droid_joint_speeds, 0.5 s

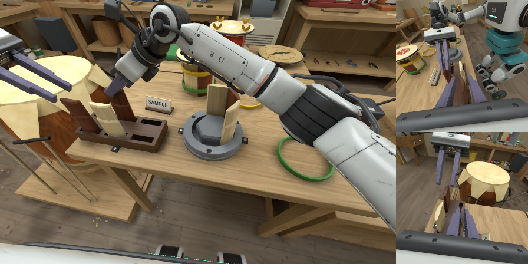R joints 82 -10 -66 62 -95 60 -18, 498 287 154, 8 76 -64, 99 -10 0, 13. L joints 94 70 -82 61 -38 109 -90, 438 389 183, -8 -81 -58, -100 10 0, 38. Torso joints 259. Base. Head 6 49. Camera 147 8 405, 65 6 -76, 10 -100 0

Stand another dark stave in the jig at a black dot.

[0.11, -0.03, 0.06, -0.06, 0.05, 0.07, 0.01, 1.00, 0.00, 0.00, 0.00, 0.00, 0.00, 0.00, 0.00, 0.71, 0.000, 0.000, 0.000, 0.000, 0.00, 0.00]
